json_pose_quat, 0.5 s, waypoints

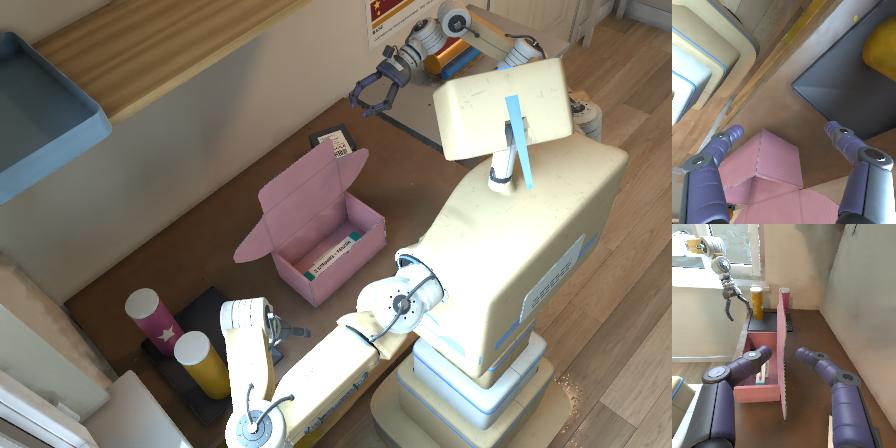R 469 -87 369, 9 93 -36, 100 -8 4, 28, tips 0 -23 146, 0 22 146. L 279 394 128, 27 -24 -93, 69 73 1, 96, tips 0 56 146, 0 -56 147. Base. Camera -313 601 1259, 51 -36 -79, -69 -72 -12
{"right": {"position": [0.469, -0.087, 0.369], "rotation": [0.371, -0.600, -0.566, -0.426], "gripper": 0.028, "thumb": [0.000, -0.023, 0.146], "index": [0.000, 0.022, 0.146]}, "left": {"position": [0.279, 0.394, 0.128], "rotation": [0.170, 0.365, 0.913, -0.062], "gripper": 0.096, "thumb": [0.000, 0.056, 0.146], "index": [0.000, -0.056, 0.147]}, "base": [0.000, 0.000, 0.000]}

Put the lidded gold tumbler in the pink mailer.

{"right": {"position": [0.469, -0.088, 0.369], "rotation": [0.371, -0.600, -0.566, -0.427], "index": [0.000, 0.022, 0.147]}, "left": {"position": [0.268, 0.509, 0.140], "rotation": [0.328, 0.131, 0.934, -0.047]}}
